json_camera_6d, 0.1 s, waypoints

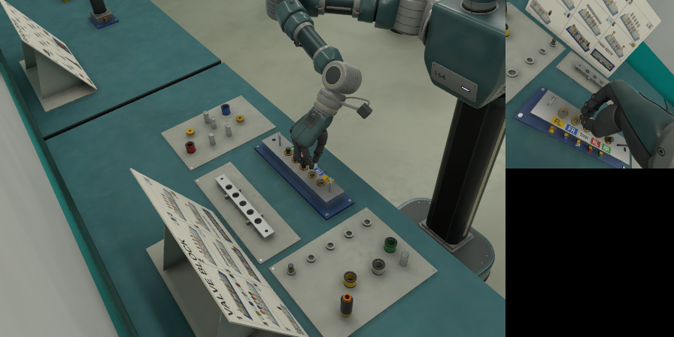R 148 -20 1172, 10 69 71, -84 45 -32, 4, tips 15 35 124, 24 52 126, 7 55 125, -11 43 58, -22 41 52. Base. Camera 1733, -11 -70 -71
{"arm": {"position": [0.148, -0.020, 1.172], "rotation": [0.539, 0.562, -0.627, -0.836, 0.449, -0.316], "gripper": 0.004, "thumb": [0.015, 0.035, 0.124], "index": [0.024, 0.052, 0.126], "middle": [0.007, 0.055, 0.125], "ring": [-0.011, 0.043, 0.058], "little": [-0.022, 0.041, 0.052]}, "base": [0.000, 0.000, 0.000]}

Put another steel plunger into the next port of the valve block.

{"arm": {"position": [0.150, -0.010, 1.183], "rotation": [0.544, 0.561, -0.624, -0.832, 0.453, -0.320], "gripper": 0.000, "thumb": [0.015, 0.041, 0.122], "index": [0.023, 0.049, 0.124], "middle": [0.006, 0.052, 0.124], "ring": [-0.010, 0.042, 0.058], "little": [-0.021, 0.041, 0.053]}, "base": [-0.001, -0.001, -0.001]}
